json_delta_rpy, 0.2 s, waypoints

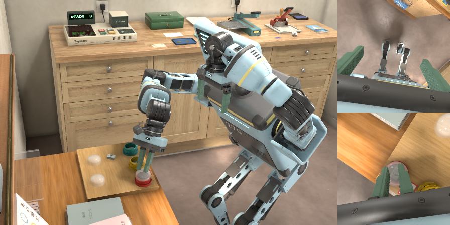R 659 34 83, 44 22 -87, 45 -89 0, 18. L 420 97 308, 0 0 -100, 0 -100 0, 110. Camera 1266 950 934, -53 -69 -49, -81 59 5

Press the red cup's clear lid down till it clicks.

{"right": {"position": {"x": 0.1, "y": 0.1, "z": -10.5}, "rotation": {"roll": -0.2, "pitch": 0.3, "yaw": 0.0}}, "left": {"position": {"x": 0.6, "y": 0.2, "z": -0.3}}}
